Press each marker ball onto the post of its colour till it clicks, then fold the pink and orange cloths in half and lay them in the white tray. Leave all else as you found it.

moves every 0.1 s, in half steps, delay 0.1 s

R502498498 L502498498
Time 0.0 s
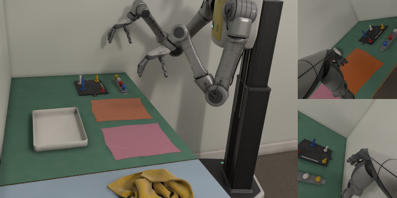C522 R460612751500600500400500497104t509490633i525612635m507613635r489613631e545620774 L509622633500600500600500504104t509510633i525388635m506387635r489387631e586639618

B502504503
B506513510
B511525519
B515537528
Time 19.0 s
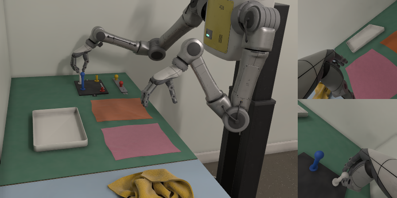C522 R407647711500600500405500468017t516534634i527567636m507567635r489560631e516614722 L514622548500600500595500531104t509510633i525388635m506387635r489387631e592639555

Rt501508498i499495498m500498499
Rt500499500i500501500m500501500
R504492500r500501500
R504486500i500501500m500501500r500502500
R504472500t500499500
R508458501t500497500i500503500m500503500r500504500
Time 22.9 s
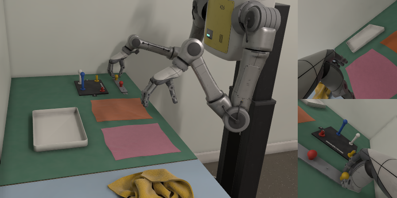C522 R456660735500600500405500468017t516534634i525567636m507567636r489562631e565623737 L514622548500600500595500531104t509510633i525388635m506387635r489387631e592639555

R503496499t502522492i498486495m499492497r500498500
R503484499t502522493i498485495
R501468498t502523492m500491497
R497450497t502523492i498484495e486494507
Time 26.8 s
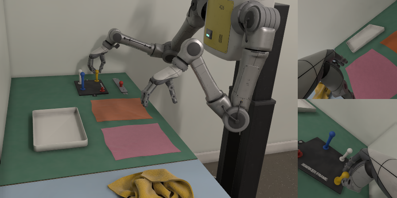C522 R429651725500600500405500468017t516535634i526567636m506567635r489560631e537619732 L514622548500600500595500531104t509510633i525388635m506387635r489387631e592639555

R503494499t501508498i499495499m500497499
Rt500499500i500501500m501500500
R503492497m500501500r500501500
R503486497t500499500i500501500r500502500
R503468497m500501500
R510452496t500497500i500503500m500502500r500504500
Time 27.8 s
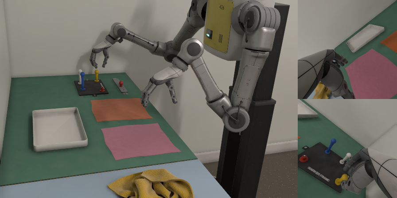C522 R437641720499600500405500468034t515526634i525576636m506576636r489570631e545621734 L514622548500600500595500531104t509510633i525388635m506387635r489387631e592639555

R605516451r500510500e588536480
R603518450i500501500m500501500
R589526457
R573532465
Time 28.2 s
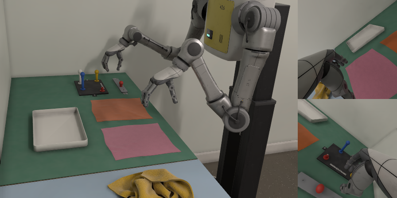C522 R458644711499600500405499468046t514520634i525581636m506582635r489582632e564627730 L514622548500600500595500531104t509510633i525388635m506387635r489387631e592639555

R545536480
R522534490
R506522496
hold
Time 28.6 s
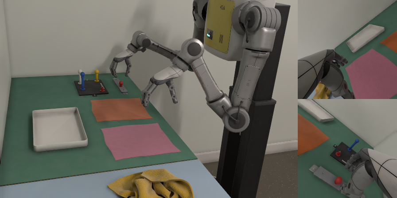C522 R466651707500600500405500468046t514520634i525581635m506582635r489582631e571629727 L514622548500600500595500531104t509510633i525388635m506387635r489387631e591639555

R503498499
hold
hold
hold
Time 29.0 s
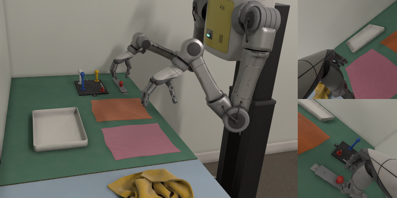C522 R466652707500600500405500468046t514520634i525581635m506582635r489582631e571629727 L514622548500600500595500531104t509510633i525388635m506387635r489387631e592639555

R501514498t501504500i500497500m500497500r500496500
R501530498t501506500i500495500m500495500r500495500
R503536499r500495500
R504530500t501504500i500495500m500495500r500495500
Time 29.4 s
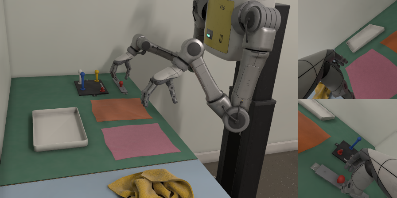C522 R466656707500600500405500468038t514524634i525578635m506578635r489578631e572630726 L514622548500600500595500531104t509510633i525388635m506387635r489387631e592639555

R504520500t501503500i500495500m500495500r500495500
R503512499t500503500r500495500
Rt501503500i500495500m500495500r500495500
Rt501503500i500495500m500495500r500495500
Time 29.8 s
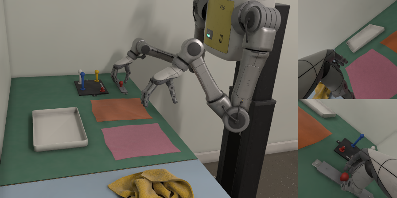C522 R466660707500600500405500468029t515528634i525573635m506573635r489573631e573630725 L514622548500600500595500531104t509510633i525388635m506387635r489387631e592639555

Rt501504500i500495500r500495500
Ri500495500m500495500r500495500
Rt501504500i500495500m500495500r500495500
Rt500499500i500499500m500495500r500494500
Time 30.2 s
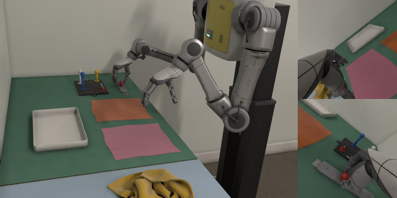C522 R466660707500600500405500468021t515531634i525567636m506567635r489566632e573630725 L514622548500600500595500531104t509510633i525388635m506387635r489387631e592639555

Rt500506499i500497499m500499499
Rt502518495i499491497m500497498
Rt502524492i498488496m500496497
R503488499t502522493m500494498
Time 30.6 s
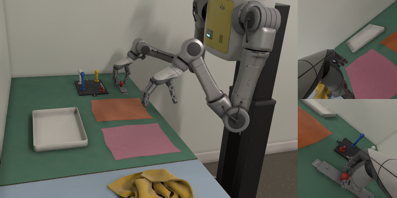C522 R466660707500600500405500468018t516533634i525566635m506567635r489561632e573630725 L514622548500600500595500531104t509510633i525388635m506387635r489387631e592639555

R503474499t502521493i498487495m500492497r500499500
R499458497t502520494i498486495
R493446491t502520493
R477444473t502520493e450500495
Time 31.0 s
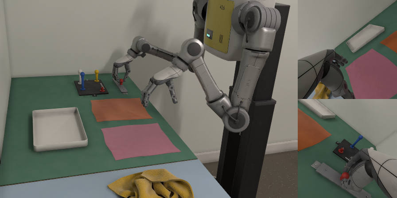C522 R466654707500600500405500468017t516533634i525566635m506566635r489561632e570629727 L514622548500600500595500531104t509510633i525388635m506387635r489387631e592639555

R456448456t502520493
R441466443t502522493i498486495
R437484439t502522493
R437494437t502522493
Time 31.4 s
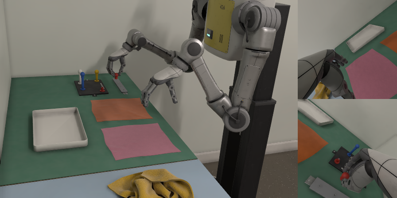C522 R456646697500600500405500468017t516533634i525566635m506566635r489560631e555630722 L514622548500600500595500531104t509510633i525388635m506387635r489387631e592639555

R441496439t502525491i497484494m500491496
R452502450t502528489i497483493m500490496
R464512461t503529489i497482493
R480516476t503529489
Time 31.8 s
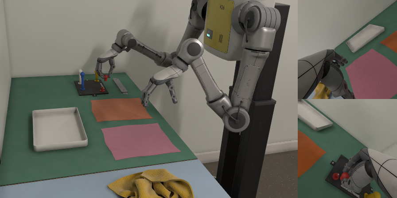C522 R444647686500600500405500468016t516534634i525566635m507566635r489560631e543631715 L514622548500600500595500531104t509510633i525388635m506387635r489387631e592639556

R493514491t503529489m499490496
R501508498t503529489
Rt503529489
Rt502528489
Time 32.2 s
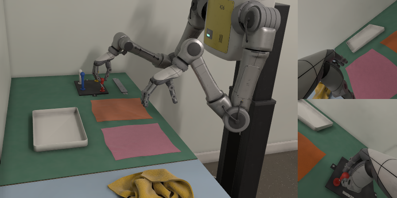C522 R442649684500600500405500468016t516534634i525566635m506566635r489560631e543631714 L514622548500600500595500531104t509510633i525388635m506387635r489387631e592639556

Rt502528489
R503500499t502528489
R504506500t502528489
R504512500t502528489
R504514500t502528489
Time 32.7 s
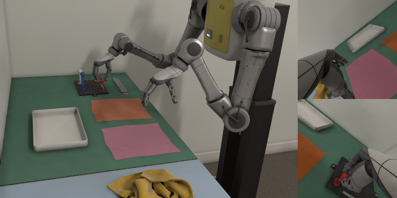C522 R442651684500600500405500468016t516534634i525566635m506566635r489560631e544631714 L514622548500600500595500531104t509510633i525388635m506387635r489387631e592639556

R503514499t502528489
R503514499t502528489
R503512499t502528489
R503512499t502528489
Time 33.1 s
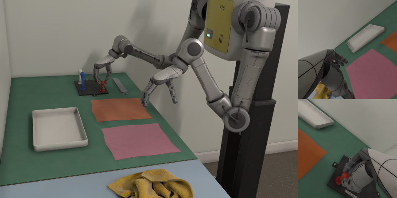C522 R442654684500600500405500468016t516534634i525566635m506566635r489560631e545632714 L514622548500600500595500531104t509510633i525388635m506387635r489387631e592639556

R502512501t502528489
R502518501t502528489
R502522501t502528489
Rt503529488
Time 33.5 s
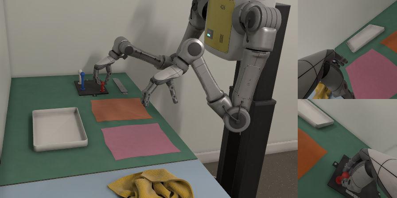C522 R442655684499600500405499468016t516534634i525566635m506566635r489560631e546632714 L515622548500600500595500531104t509510633i525388635m506387635r489387631e592639556

Rt503529488
R503512499t503529488
R503504499t503529489m500491497
R503498499t503529489
R503492499t503529489
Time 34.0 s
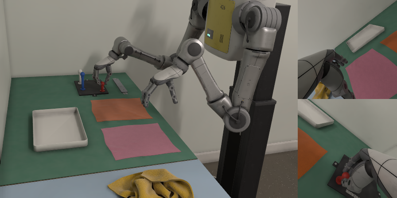C522 R442655684499600500405499468016t516534634i525566635m506566635r489560631e545632714 L514623548500600500595500531104t509510633i525388635m506387635r489387631e592639555

Rt503529488m500491496
R503492499t503529488
Rt503529489
Rt503529489
R503494499t502522492i498486495m500493497 L502500501t500498500i500502500m500502500r500502500
Rt501508498i499495499m500498499 L490506518500496500500t501495501i500505501m500505500r500505500
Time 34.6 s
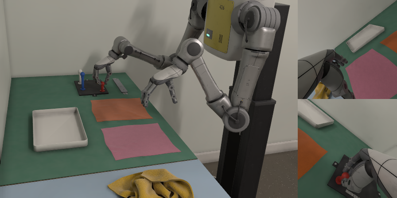C522 R442655684500600500405500468016t516534634i525566635m506566635r489560631e545632714 L514622548500600500595500531104t509510633i525388635m506387635r489387631e592639556

R503496499t500499500i500501500m500501500 L478512536500492500500t501492500i500508500m500509500r500508500
R503494499r500501500 L465518559500490500500t502491500i500509500m500510500r500510500
R503488499t500499500m500501500r500502500 L455522572497488501500t502490500i500510500m500511500r500511500
R503476499500498500500i500501500 L448526584497488501500t502490500i500510500m500511500r500511500e473498545
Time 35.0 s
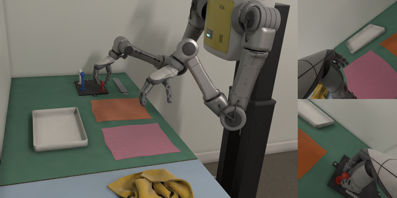C522 R442654684500600500405500468020t516532634i525568636m506568636r489561631e545632714 L509625557501600500593499537087t510500634i525398635m506397635r489397631e588639563

R506464496500496500500t500497500i500503500m500503500r500504500 L445530590499488502500t501494500i500505500m500505500r500505500e465494522
R516456483502492501500t499494500i500507500m500506500r500509500 L442530593500486500500t501495500i500504500m500505500r500505500e457490504
R526456463502492501500t499491500i500509500m500509500r500513500 L443530591500486500500t500495500m500501500e447486502
R539476447500490500500t498490500i500511500m500511500 L443530591499486502500t500489500i500506500m500504500e440482499
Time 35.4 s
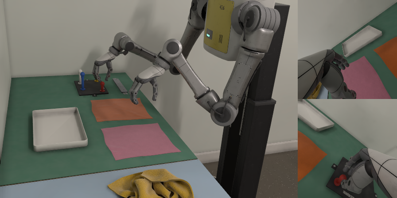C522 R444647682499600501406499465028t515528634i525572636m506572636r489567631e544631715 L496631576501600498589500546070t512492634i525405636m506406635r489405631e579637567

R549498434500490500500t498490500i500511500m500511500r500515500 L443530591499486502500t500499500i501500500m500501500e429478494
R553512431500490500500t498489500i500511500m500511500r500513500 L443528591499484502500t500502500i500501500e419470492
R551518430500490500500t498489500i500511500m501511500r500514500 L443532591502484501500t499505500i500499500e415464497
R550524432500490500500i500509500m501509500r500511500 L448546584502486501500e423462498
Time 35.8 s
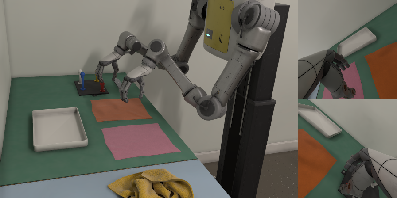C522 R453647669498600501409499458054t513516634i525586636m506586636r489585632e549634710 L484638595501600496583502556065t512489634i525407636m506408635r489407631e563631566

R548530436501490503500t499495500i500505500 L455560572502488501500e434464498
R539538449501490503500 L470570546502488501500e452474491
R527542466500490500500 L486570522502488501500e468482482
R514538482500492500500 L495560507502488501500e482488482
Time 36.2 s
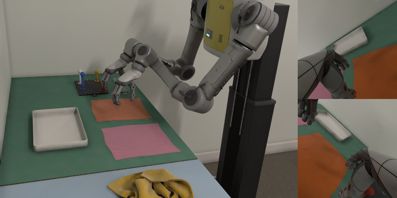C522 R461654657497600502412498452067t512509634i525592636m507593636r489593632e556637705 L475651609501600495577502563067t512490634i525408636m506407635r489407631e553625565

R507530494500494500500 L500542500502490501500e492494492
R503516499 L503522499
hold
hold
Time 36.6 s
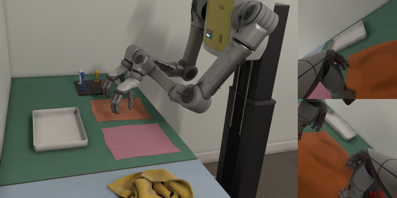C522 R462659656497600502414498449068t512509634i525592636m507593636r489593632e558637706 L475659609501600495574502568067t512490634i525408636m506407635r489407631e552625564

hold
hold
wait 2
L503496497
hold
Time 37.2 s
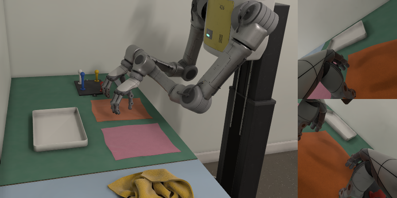C522 R462659656497600501414498449068t512509634i525592636m507593636r489593632e558637706 L475659609501600496574502567067t512490634i525408636m506407635r489407631e552625564

hold
hold
R503512499 L501514498
R503526499499500502500 L501528498
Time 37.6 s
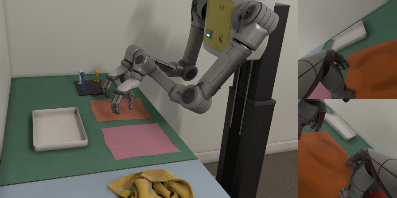C522 R462660656497600501414498449068t512509634i525592636m507593636r489594632e558637706 L475660609501600496574502567067t512490634i525408636m506407635r489407631e552625564

R503530497 L503530499
R503524499 L503522499
R503518499 L503518499500500500500
R503512499 L503514499
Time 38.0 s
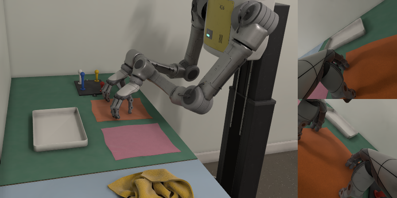C522 R462666656497600501414498449068t512509634i525592636m507593636r489594632e561637705 L475665609501600496574502567067t512490634i525408636m506407635r489407631e554626564

R503508499
hold
hold
Rt501505500i500497500m500496500r500497500 Lt501496500i500503500m500504500r500504500
